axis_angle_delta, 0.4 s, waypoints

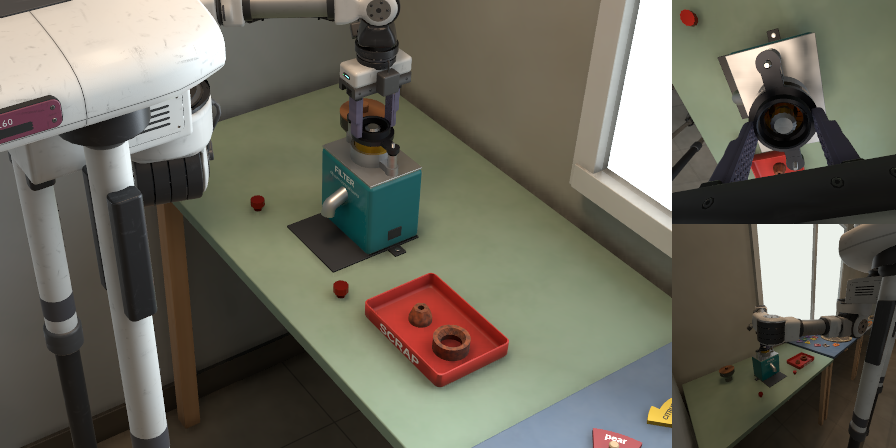R 689 156 215, 0 0 -100, 100 -1 0, 57. Base. Camera -245 -1120 1212, 44 66 -61, 83 -55 2

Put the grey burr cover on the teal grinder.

position: 0.0 0.0 -0.6; rotation: 0.43 -0.21 -0.88 0.5; gripper: 4.8
base: 0.0 0.0 0.0
